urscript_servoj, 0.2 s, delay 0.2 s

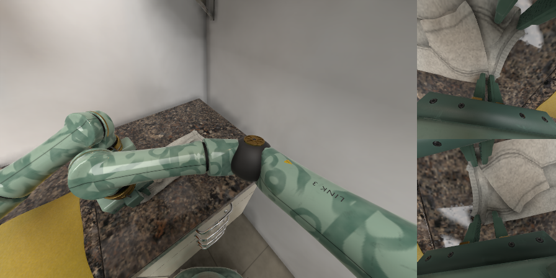R joints 84 -24 -90 80 103 -117 97, 342 204 430, 18 3 -98, 70 -71 11, 26. L joints 49 53 -39 121 117 -135 -34, 430 274 429, 4 -3 -100, -70 71 -5, 7. Torso joints 277. Base. Head 0 46. Camera 171 0 856, 70 0 -72, 0 -100 0
servoj([1.4579, -0.4222, -1.5656, 1.3979, 1.7895, -2.0441, 1.6912]) # right
rq_move(194) # right
servoj([0.8519, 0.9201, -0.6837, 2.1138, 2.0450, -2.3524, -0.5930]) # left
rq_move(238) # left
set_torso([0.277])
set_base([0.000, 0.000, 0.0000])
set_head([0.0011, 0.7998])

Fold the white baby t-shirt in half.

servoj([1.4524, -0.4248, -1.5715, 1.3839, 1.7864, -2.0416, 1.6803]) # right
rq_move(211) # right
servoj([0.8463, 0.9171, -0.6826, 2.1088, 2.0389, -2.3512, -0.5988]) # left
rq_move(236) # left
set_base([0.000, 0.000, 0.0003])
set_head([-0.0004, 0.7995])
